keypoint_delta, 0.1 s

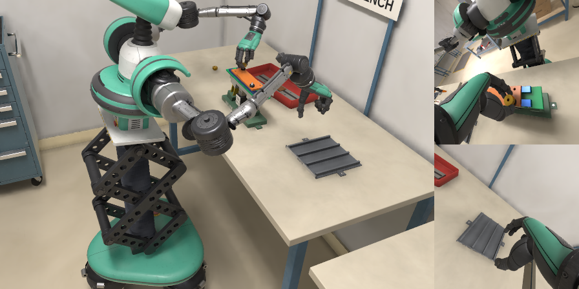R 327 676 1138, 1 100 0, 91 -1 40, 65, tips 15 6 125, 24 86 126, 6 87 125, -10 40 66, -21 39 59. L 128 706 1567, 0 100 0, 59 0 80, 20, tips 16 -27 124, 25 -62 126, 6 -62 125, -10 -42 56, -22 -42 51. Base. Camera 1750, 1 58 81, 100 -2 0

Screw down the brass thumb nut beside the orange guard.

R500500500496500498504500502t500499500i500500500m500500500r500500500l500500499 L500500499491500513510501493t500501500i500499500m499499500r500500500l501500500 B500500500
